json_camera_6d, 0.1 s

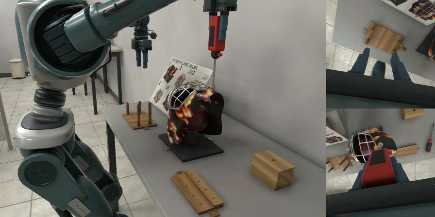R 174 -235 787, 0 94 35, 42 32 -85, 42. L -102 -211 1177, -1 94 35, 59 29 -76, 46. Base. Camera 489, 2 -94 -35
{"right": {"position": [0.174, -0.235, 0.787], "rotation": [0.908, -0.148, 0.392, 0.419, 0.321, -0.850], "gripper": 0.042}, "left": {"position": [-0.102, -0.211, 1.177], "rotation": [0.809, -0.201, 0.552, 0.587, 0.290, -0.756], "gripper": 0.046}, "base": [0.000, 0.000, 0.000]}

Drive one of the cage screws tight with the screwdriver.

{"right": {"position": [0.175, -0.227, 0.790], "rotation": [0.908, -0.139, 0.395, 0.419, 0.321, -0.850], "gripper": 0.032}, "left": {"position": [-0.101, -0.211, 1.178], "rotation": [0.810, -0.200, 0.552, 0.587, 0.291, -0.756], "gripper": 0.046}, "base": [0.000, 0.000, 0.000]}
